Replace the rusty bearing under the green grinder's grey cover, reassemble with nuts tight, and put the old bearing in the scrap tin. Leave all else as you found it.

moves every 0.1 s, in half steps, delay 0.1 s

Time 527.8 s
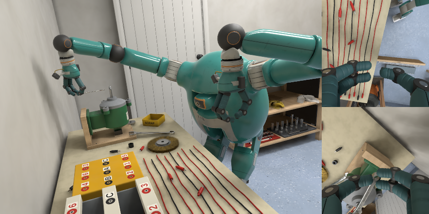C517 R398557511499599515418491556004t500488629i512510631m488508631e441519561 L546569412500600500591500542013t500516630i512485631m488485631e618532412

hold
hold
hold
R492490521502512500500
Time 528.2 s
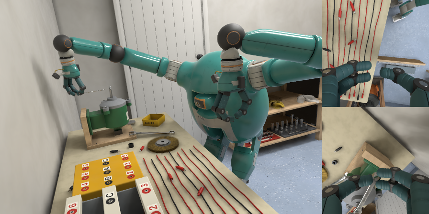C517 R398557512499599515418491556004t500488629i512510631m488508631e441519561 L546569412500600500591500542013t500516630i512485631m488485631e618532412

R481484541506524501500
R474502558508532502500
R468526567510536500500
R465536572510538500500
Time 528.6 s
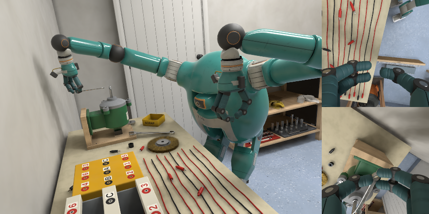C517 R394556521502598519429488570004t500488629i512510631m488508631e440519563 L546569412500600500591500542013t500516630i512485631m488485631e618532412

R467536573510538500500
R467536573510540500500
R467536573511540498500
R467538573511538496500
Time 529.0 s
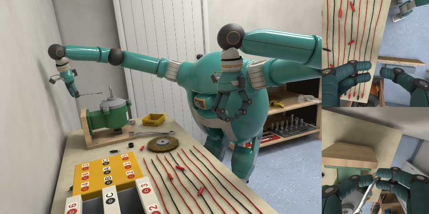C517 R386565537509596525453482586004t500488629i512510631m488508631e438524568 L546569412500600500591500542013t500516630i512485631m488485631e618532412

R467538573509536498500
R470544565507528497500e493522494
R475546554504518499500
R483532531504510501500t500507496m500493496
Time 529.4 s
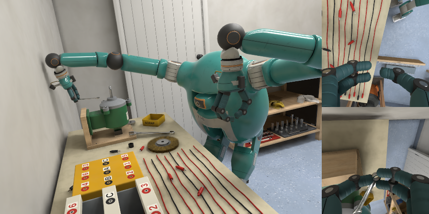C517 R380574553517595527475478594004t500488629i512510631m488508631e436530568 L547569412500600500591500542013t500516630i512485631m488485631e618532412

R489518512t500508496i500493496
R493508503t500509495i500492496m500492495
Ri500491495
Rm500491494
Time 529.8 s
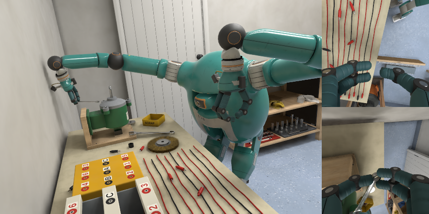C517 R379576555514595528476476594004t500488629i512511631m488508631e436530571 L547569412500600500591500542013t500516630i512485631m488485631e618532412

R500504500500504488500
R509504498503504484500
R517506495506506481500
R526508491506506481500
